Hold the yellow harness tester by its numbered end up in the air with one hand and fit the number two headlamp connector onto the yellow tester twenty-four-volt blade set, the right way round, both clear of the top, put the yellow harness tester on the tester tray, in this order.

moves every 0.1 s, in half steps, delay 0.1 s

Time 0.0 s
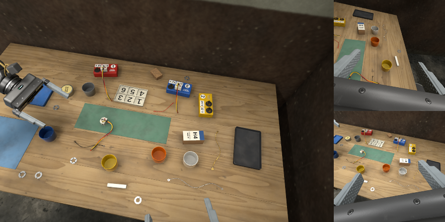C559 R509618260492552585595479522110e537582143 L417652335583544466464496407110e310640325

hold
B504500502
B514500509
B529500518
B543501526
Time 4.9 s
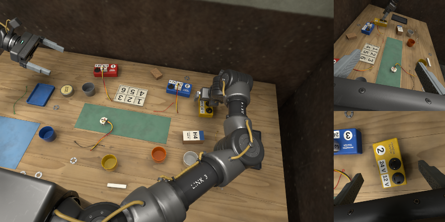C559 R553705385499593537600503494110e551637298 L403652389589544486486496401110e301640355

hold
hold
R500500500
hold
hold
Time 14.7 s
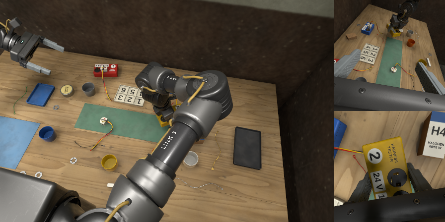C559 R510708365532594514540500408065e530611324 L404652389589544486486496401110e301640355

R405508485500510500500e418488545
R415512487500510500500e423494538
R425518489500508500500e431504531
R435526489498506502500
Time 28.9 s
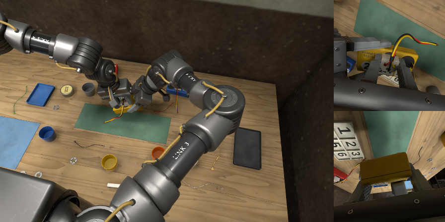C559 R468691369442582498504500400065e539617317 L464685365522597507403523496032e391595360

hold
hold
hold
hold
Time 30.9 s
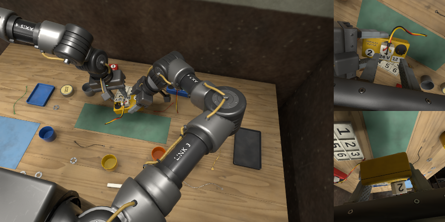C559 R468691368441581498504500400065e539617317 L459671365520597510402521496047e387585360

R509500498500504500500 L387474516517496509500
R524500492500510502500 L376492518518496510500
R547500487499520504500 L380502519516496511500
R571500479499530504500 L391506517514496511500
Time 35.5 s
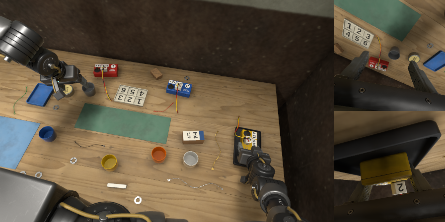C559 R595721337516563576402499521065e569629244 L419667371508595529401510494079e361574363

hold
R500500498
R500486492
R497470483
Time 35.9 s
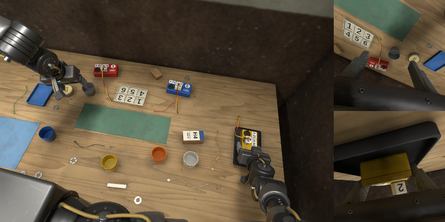C559 R595721336516563576402499521075e569629244 L419667371508595529401510494079e361574363

R493446474
R492428468500500500525
R491412464
R491404462
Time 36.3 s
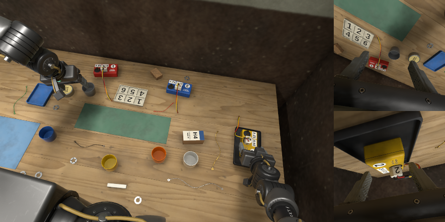C559 R594710331516564576402499521075e569623237 L419667371508595529401510494079e361574363

R491406464
R492414468
R493432474
R495450483
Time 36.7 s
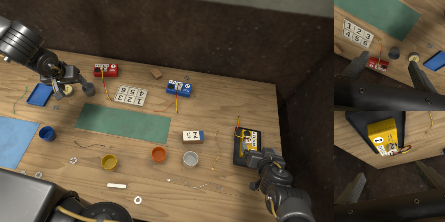C559 R592693324516563576402499521100e568613223 L419667371508595529401510494079e361574363

R498472491
hold
hold
hold
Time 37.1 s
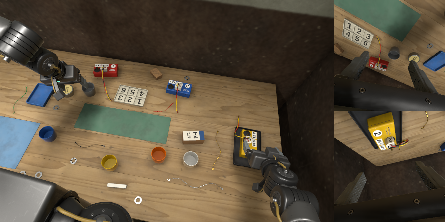C559 R592688323516564576402499521100e566610218 L419667371508595529401510494079e361574363

hold
hold
hold
hold
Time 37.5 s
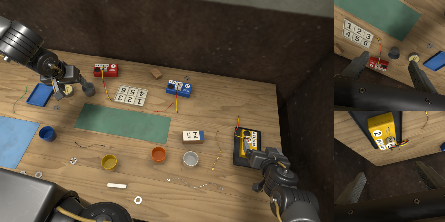C559 R592688323516563576402499521100e566610218 L419667371508595529401510494079e361574363

hold
hold
hold
hold
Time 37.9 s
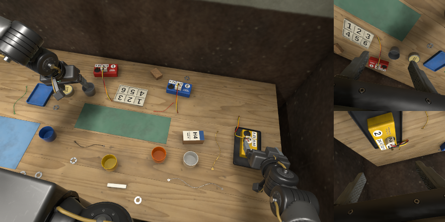C559 R592688323516564576402499521100e566610218 L419667371508595529401510494079e361574363

done
